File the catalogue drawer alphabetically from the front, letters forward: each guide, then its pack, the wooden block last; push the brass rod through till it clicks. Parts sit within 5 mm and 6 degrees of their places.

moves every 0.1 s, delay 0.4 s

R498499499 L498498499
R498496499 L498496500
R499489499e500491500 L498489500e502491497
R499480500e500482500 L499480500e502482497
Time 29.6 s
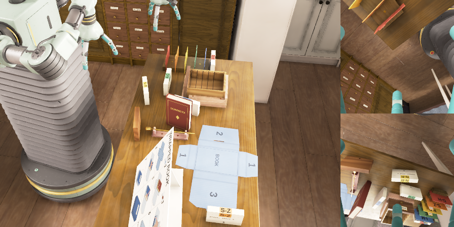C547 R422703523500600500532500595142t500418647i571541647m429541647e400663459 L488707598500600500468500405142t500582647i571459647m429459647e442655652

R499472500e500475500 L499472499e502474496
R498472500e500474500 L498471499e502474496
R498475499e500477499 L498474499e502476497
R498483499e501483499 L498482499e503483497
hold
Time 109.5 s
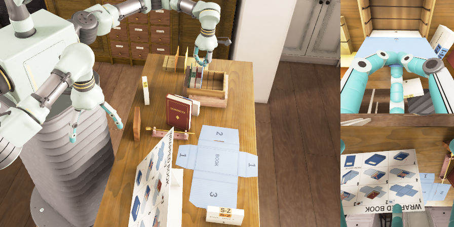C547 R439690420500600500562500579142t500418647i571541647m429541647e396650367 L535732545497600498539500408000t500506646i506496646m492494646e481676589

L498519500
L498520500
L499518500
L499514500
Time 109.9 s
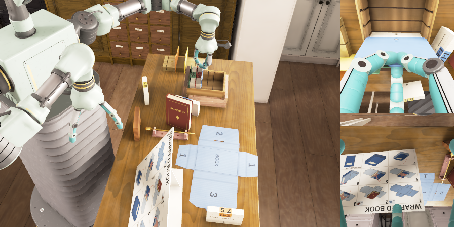C547 R439690420500600500562500579142t500418647i571541647m429541647e396650367 L535736545497600498539500408000t500506646i506496646m492494646e481676589

L498508500
hold
hold
hold
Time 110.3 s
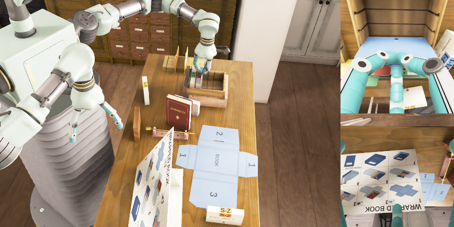C547 R439690420500600500562500579142t500418647i571541647m429541647e396650367 L535743545497600498539500408000t500506646i506496646m492494646e481677589

hold
Lt500491495i490506493m512508493
Lt500497499i496502498m504503498
Lt500501500i501500500m499500500
Lt500502500i502499500m498499500
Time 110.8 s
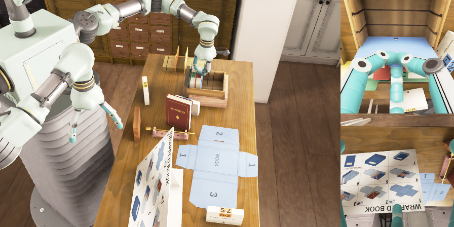C547 R439690419500600500562500579142t500418647i571541647m429541647e396650367 L535744545497600498539500408000t500506646i507496646m491494647e481678589

Lt500503500i503498500m498499500
Lt500504500i503498500m497498500
Lt500513499i508495500m491495499
Lt500511500m493497500
Lt500507500i506497500m496499500
L499498500
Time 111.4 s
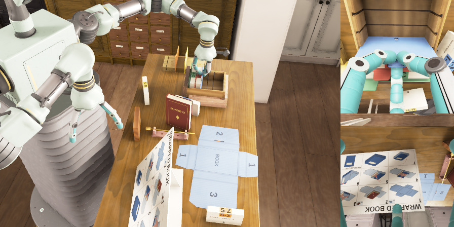C547 R439690420500600500562500579142t500418647i571541647m429541647e396650367 L535745545497600498539500408007t500510647i509494646m489492647e481678589

hold
hold
L499489500
L498479499500499500500t500505500i504497500m496498500
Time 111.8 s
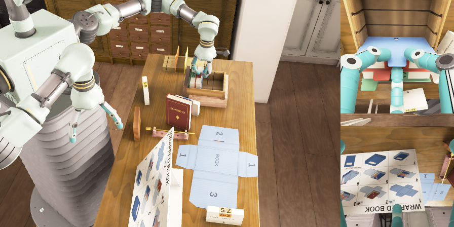C547 R439690420500600500562500579142t500418647i571541647m429541647e396650367 L535744545497600498539500408024t500520646i516490646m482490647e481678589

L496467496499497500500t500513500i512493500m489494500
L493462492498493499500t500520500i518490500m482490500
L490469489497484498500t500524500i522487500m478487500
L489481489495474496500t500526500i523486500m477486500
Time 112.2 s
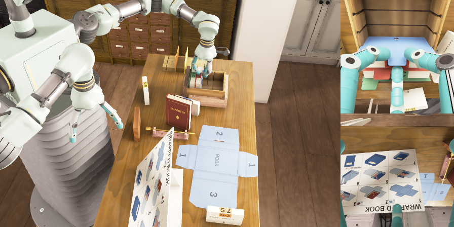C547 R439690420500600500562500579142t500418647i571541647m429541647e396650367 L535742545497600498539500408026t500521646i518490646m482490647e481677589

L489491489494468495500t500526500i524486500m476486500
L489496490493465494500t500528500i524486500m476486500
L489498489494465494500t500526499i524487499m476486498
L490498490495465493500t500521495i523487493m477487493
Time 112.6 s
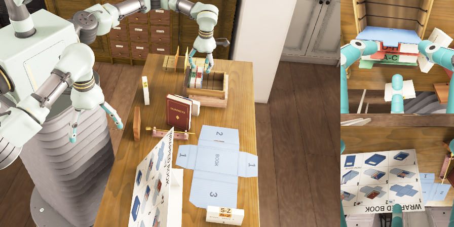C547 R439690419500600500562500579142t500418647i571541647m429541647e396650367 L533731541500600495554495416080t500549647i541476647m459476647e479675591

L490498490496465492500t500516493i516491493m484491493
L491499490496465492500t500509496
L491499491497465491500t500506498
L491499490498465491500t500503499
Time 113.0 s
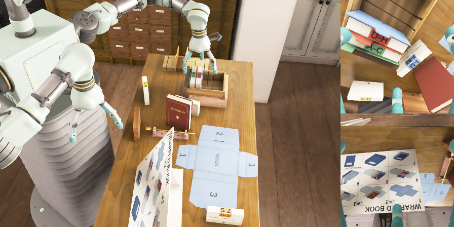C547 R439690420500600500562500579142t500418647i571541647m429541647e396650367 L530731538512599490583485447142t500583646i571459645m429459645e475672595

L491499490500465491500t500500499
L492499490500465492500
L492499490501465492500
L492498490502465492500
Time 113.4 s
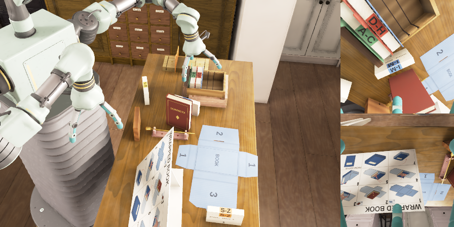C547 R439690419500600500562500579142t500418647i571541647m429541647e396650367 L528731535526596495596474487142t500593641i579454640m420454641e473671597

L492498489504465492500
L492499489504466492500e529517468
L493499490504472494500e526505471
L494499493503479496500e520494476
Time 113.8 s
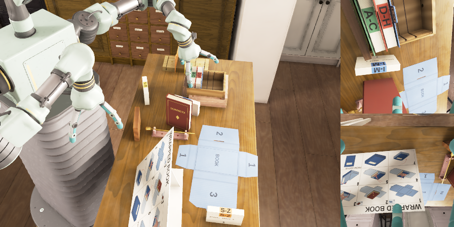C547 R439690419500600500562500579142t500418647i571541647m429541647e396650367 L525731531535593509589464527142t500592640i580454640m420454640e479675592

L495498495503484497500e517488479
L495498496503485497500e515488481
L495499495503483497500e517488477
Re501500501 L494500492505477497500e521486467
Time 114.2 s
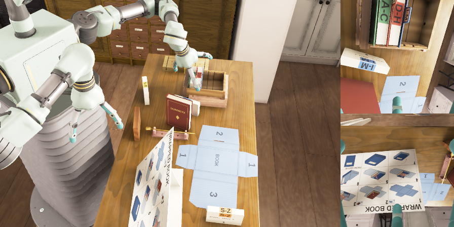C547 R439690419500600500562500579142t500418647i571541647m429541647e397650367 L523731528536590526571456555142t500592640i580454640m420454640e487678582

L492505488506473497500e523485459
L490516485506474497500e523490456
L490527486505479497500e519500460
L493535491503488498500e513508470
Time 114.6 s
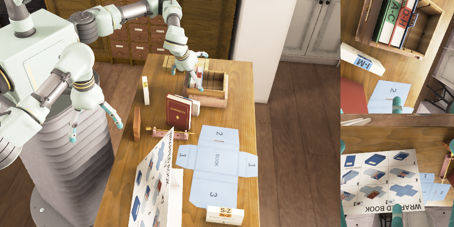C547 R439690420500600500562500579142t500418647i571541647m429541647e397650367 L522731527532587537556451567142t500592640i580454640m420454640e493673574

L495534497e508510483
L497522500e504507491
Le502503497
hold
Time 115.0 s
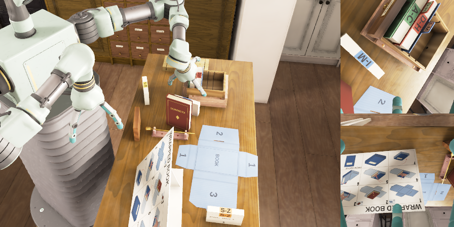C547 R439690419500600500562500579142t500418647i571541647m429541647e397650367 L519739522523583551534444576142t500592640i580454640m420454640e500672561

hold
hold
L498506500e502501496
L498514500e503503494
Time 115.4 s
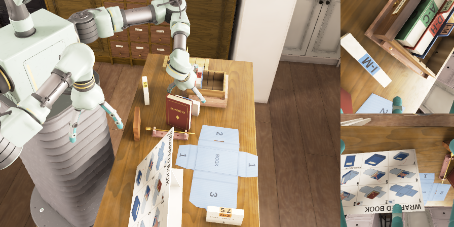C547 R439690420500600500562500579142t500418647i571541647m429541647e397650367 L519745523523583551534444576142t500592640i580454640m420454640e500673559

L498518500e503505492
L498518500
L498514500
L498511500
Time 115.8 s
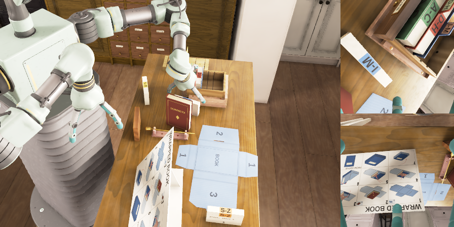C547 R439690419500600500562500579142t500418647i571541647m429541647e397650367 L519747522523583551534444576142t500592640i580454640m420454640e501673558

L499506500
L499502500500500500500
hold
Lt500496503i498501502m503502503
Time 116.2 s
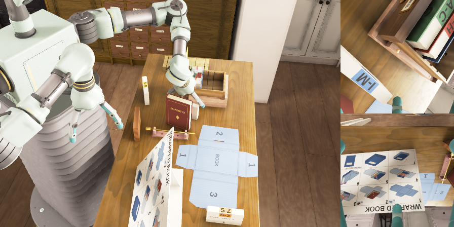C547 R439690419500600500562500579142t500418647i571541647m429541647e397650367 L518754522523583551534444576142t500592640i580454640m420454640e501676557

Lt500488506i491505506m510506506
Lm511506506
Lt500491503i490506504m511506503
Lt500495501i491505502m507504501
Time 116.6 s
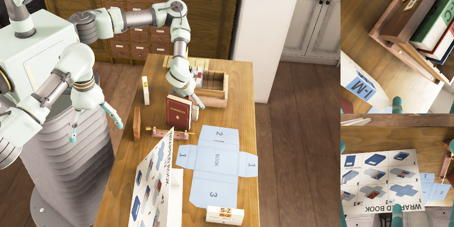C547 R439690420500600500562500579142t500418647i571541647m429541647e397650367 L518755522523583551534444576142t500591641i579454640m421454641e501676557

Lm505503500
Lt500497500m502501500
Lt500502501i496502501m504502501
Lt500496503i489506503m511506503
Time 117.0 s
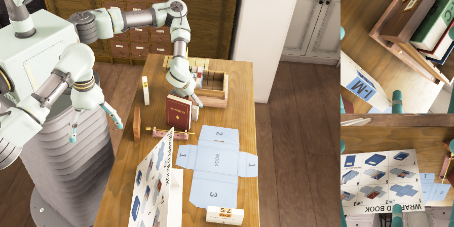C547 R439690420500600500562500579142t500418647i571541647m429541647e397650367 L518755522523583551534444576139t500579646i567461646m434462646e501676557

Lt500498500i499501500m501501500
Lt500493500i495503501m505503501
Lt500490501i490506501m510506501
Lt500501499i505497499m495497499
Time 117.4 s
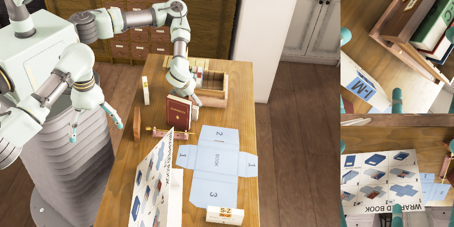C547 R439690420500600500562500579142t500418647i571541647m429541647e397650367 L518755522523583551534444576129t500577648i561465648m439465648e501676557

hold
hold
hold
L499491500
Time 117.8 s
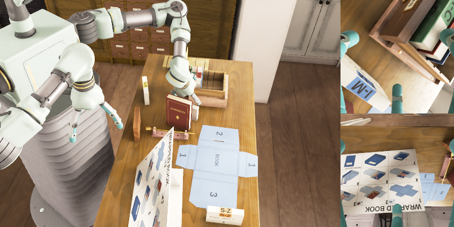C547 R439690420500600500562500579142t500418647i571541647m429541647e397650367 L518755522523583551534444576114t500569648i555468649m445469649e501676557

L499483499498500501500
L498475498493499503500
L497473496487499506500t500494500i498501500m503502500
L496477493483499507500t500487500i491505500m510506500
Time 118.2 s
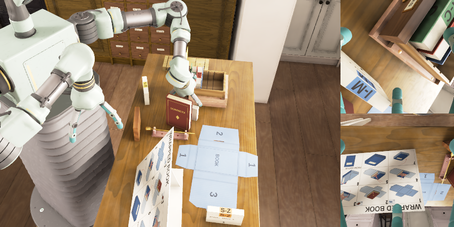C547 R439690419500600500562500579142t500418647i571541647m429541647e397650367 L518754522523583551534444576132t500574647i564463647m436463647e501676557

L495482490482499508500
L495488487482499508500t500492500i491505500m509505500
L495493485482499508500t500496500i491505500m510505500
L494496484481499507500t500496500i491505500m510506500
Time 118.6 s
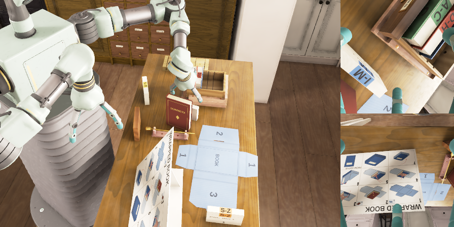C547 R439690419500600500562500579142t500418647i571541647m429541647e397650367 L518746521517590540536457583122t500568647i561465647m440465647e498673565

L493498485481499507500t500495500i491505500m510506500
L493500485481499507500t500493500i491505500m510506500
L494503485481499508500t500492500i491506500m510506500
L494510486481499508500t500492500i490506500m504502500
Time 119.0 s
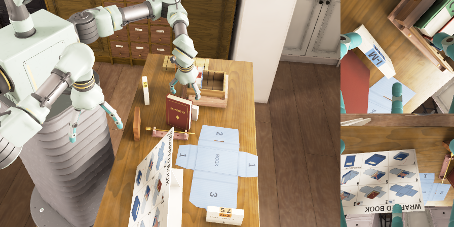C547 R439690419500600500562500579142t500418647i571541647m429541647e397650367 L516744515507598518538480590098t500559647i549471647m452472647e494674572

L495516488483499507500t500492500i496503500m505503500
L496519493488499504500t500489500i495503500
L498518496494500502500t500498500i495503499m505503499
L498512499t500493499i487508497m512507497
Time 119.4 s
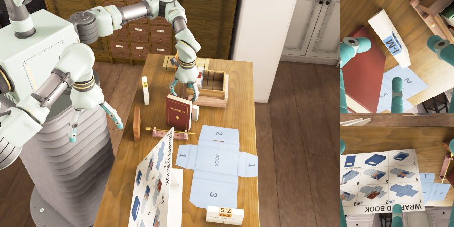C547 R439690420500600500562500579142t500418647i571541647m429541647e397650367 L514745509498600495538505592076t500550647i539478647m463479647e491676577

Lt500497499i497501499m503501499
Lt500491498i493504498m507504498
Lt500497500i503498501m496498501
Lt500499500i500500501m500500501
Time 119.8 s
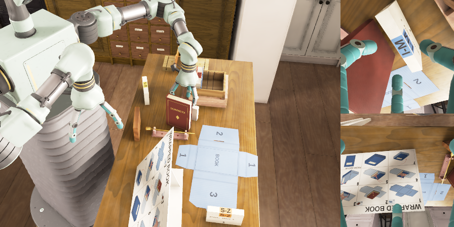C547 R439690420500600500562500579142t500418647i571541647m429541647e396650367 L513752507493599485537517591060t500543647i531482646m469482646e489679579

Lt500500501i504498501m496498501
Lt500500501
Lm498499501
hold
hold
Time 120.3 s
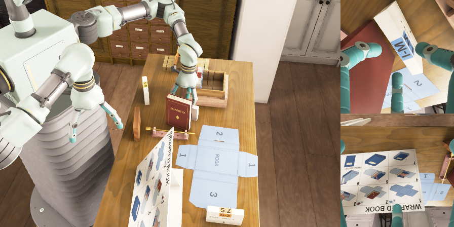C547 R439690420500600500562500579142t500418647i571541647m429541647e396650367 L513752507494599485537517591054t500537646i530483646m470483646e489679579

L499506500
L498513500
L498518500
L498517500
L499514500
L499510500
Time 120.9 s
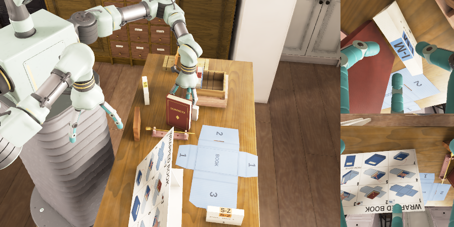C547 R439690420500600500562500579142t500418647i571541647m429541647e396650367 L513755507493599485537517591057t500537647i531482646m469482647e489679579

L499505500
hold
hold
Lt500496500i497502500m504502500
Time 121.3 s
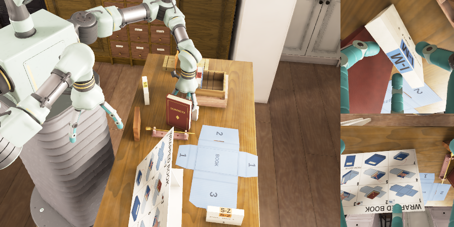C547 R439690420500600500562500579142t500418647i571541647m429541647e396650367 L513761507493599485537517591057t500537647i531482646m469482647e490681578

Lt500488500i490506500m511506500
Lt500488500m511506500
Lt500489500i490506500m510506500
Lt500496499i496502499m505503498
Lt500492497i490505496m510506495
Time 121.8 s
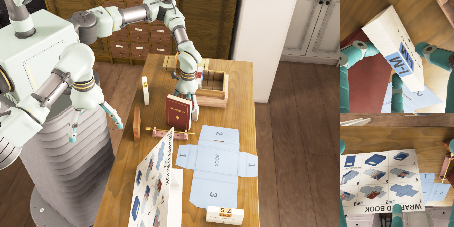C547 R439690420500600500562500579142t500418647i571541647m429541647e396650367 L513761507493599485537517591052t500534647i530483646m471483647e490681578

Lt500488495i485509493m515509492
Lt500487494i487509493m514509493
Lt500485494i491508495m510509495
Lt500486494i496507497m504508497
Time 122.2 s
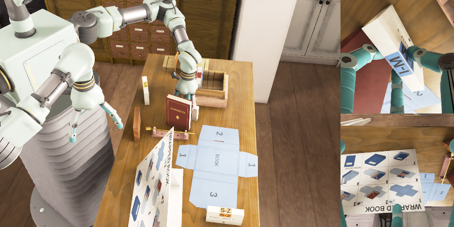C547 R439690419500600500562500579142t500418647i571541647m429541647e396650367 L513761507493599485537517591030t500524647i520488646m481488646e490681578

Lt500487495i498507499m502508498
Li499507499m501509498
L499497499t500488495i500507499m500509499
L501493499t500489495i501506499m499508499
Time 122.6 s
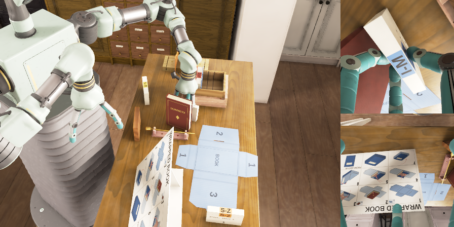C547 R439690420500600500562500579142t500418647i571541647m429541647e396650367 L513761507494599485537517591019t500522646i512490643m490490643e490681578

L505488498t500489496i503506500m498507500
L516487497501499499500t500491497i498503499m503504498
L527489495502498499500i498503499m502504498
L536493492506497497500t500492497i499502499m501503499e517497473
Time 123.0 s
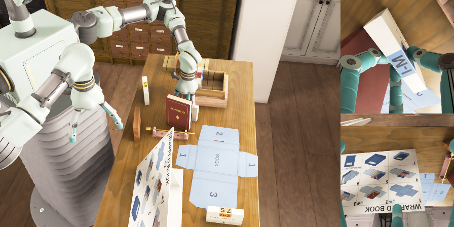C547 R439690420500600500562500579142t500418647i571541647m429541647e396650367 L513761507493599485537517591019t500523647i512491644m489491644e490681578

L539496491510496496500i501503499m499503499
L539498490512495495500t500493498i502502500m499503500
L536500491512495495500t500494498
L528503493509497496500t500493497i501503500m500504499
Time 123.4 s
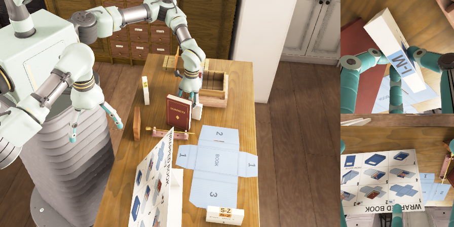C547 R439690420500600500562500579142t500418647i571541647m429541647e396650367 L520758506495599486536515592020t500523647i512490644m489490644e493681573

L519505495m500503499
L510504497
hold
L499499500500500499500i500503499m500504499
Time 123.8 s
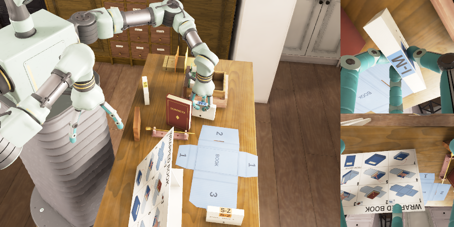C547 R439690419500600500562500579142t500418647i571541647m429541647e396650367 L534758503500600500531500595021t500523647i513489644m488490644e500680561

L498498500t500492497i499504499m501505499
hold
Li499504499
L499500500500500501500
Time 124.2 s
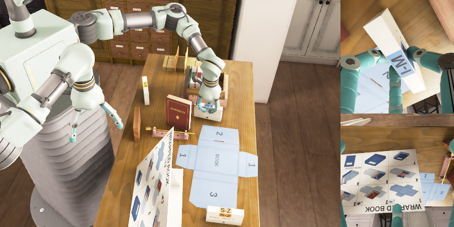C547 R439690420500600500562500579142t500418647i571541647m429541647e397650367 L539760502501600502530498595021t500523647i513489644m489489644e500681558

L500502500
L500504500500500501500
L500504500500500501500
hold
Lt500495498i500502499m500503499
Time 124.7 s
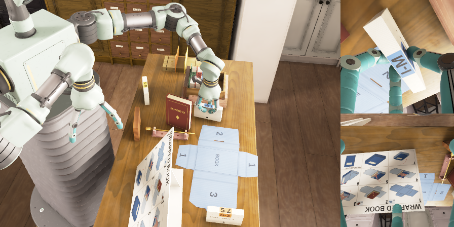C547 R439690419500600500562500579142t500418647i571541647m429541647e396650367 L539760502501600502530497595020t500523647i513490644m489490644e501681558

Lt500498499i500501500m500501500
Lt500501500i501500500m499500500
Lt500502500i502499500m498499500
Lt500503500i503498500m497498500
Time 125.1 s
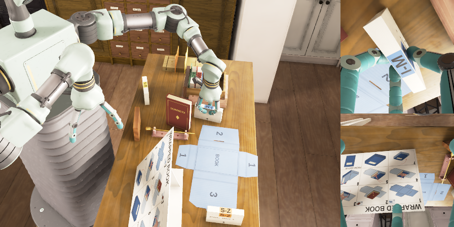C547 R439690419500600500562500579142t500418647i571541647m429541647e397650367 L539762502500600502530498595021t500523647i513489644m489490644e501682557

Lt500504499i504498500m496498500
Lt500511500i513494502m486494502
Li514494502m484494502
Li512495502m487495502
Li507498501m492498501
Li504499501
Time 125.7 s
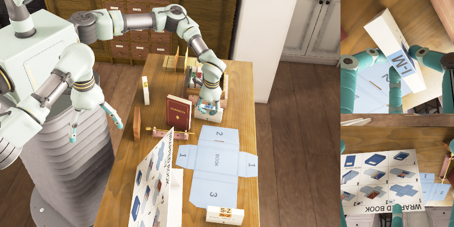C547 R439690419500600500562500579142t500418647i571541647m429541647e397650367 L539762502500600502530498595029t500528647i516487644m485487644e501682557

hold
hold
hold
L498487501t500508499i507496500m493496500
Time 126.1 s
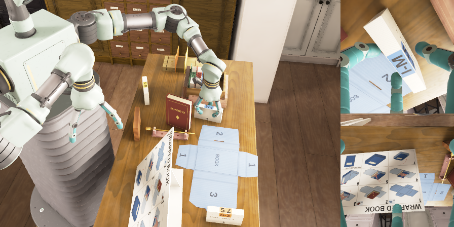C547 R439690419500600500562500579142t500418647i571541647m429541647e397650367 L539762502500600502530498595055t500537647i530482646m470482646e501682557

L499476502t500516499i515492500m485491500
L500467505504500499500t500522500i521488500m479488500
L501467508508500497500t500525500i523487500m477487500
L501474509513500496500t500526500i523487500m477486500
L501482508516500495500t500526497i523487497m477487497
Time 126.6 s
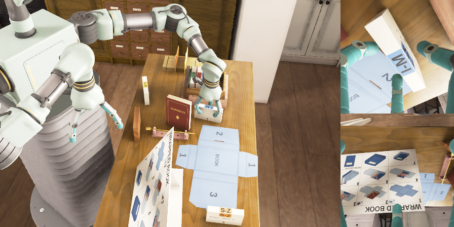C547 R439690419500600500562500579142t500418647i571541647m429541647e397650367 L539759502500600502530498595071t500545646i537478647m463479647e501681558

L501489508518500494500t500519496i519489495m481489495
L502491509519500493500t500512496i512493495
L503493512519501493500
L503495513517501494500t500497502i497502502m503502502
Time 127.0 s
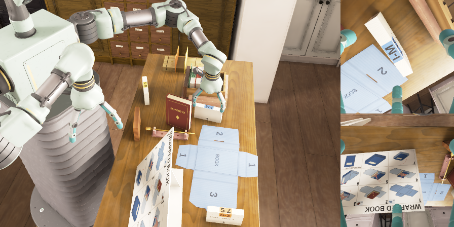C547 R439690420500600500562500579142t500418647i571541647m429541647e396650367 L540749506504599515530484594138t500578646i566462647m434462647e502675556

L501497510511500496500t500504498i503498498m497498498
Lt500504497
L499498501
Lm498499498
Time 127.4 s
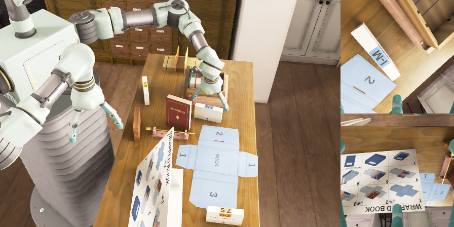C547 R439690419500600500562500579142t500418647i571541647m429541647e397650367 L542747510512592537529461588142t500589643i577456643m423456643e504672549

hold
hold
hold
hold
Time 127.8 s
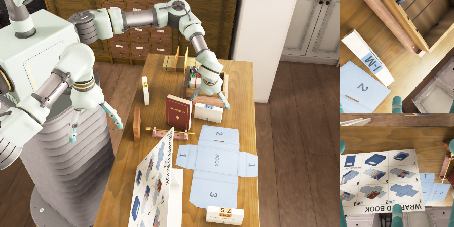C547 R439690420500600500562500579142t500418647i571541647m429541647e397650367 L542747512513590541527457586142t500593640i580454641m420454641e504671548

hold
L498506501501501500500
L498514501
L498519501
L499518500
L499515500
L498511500
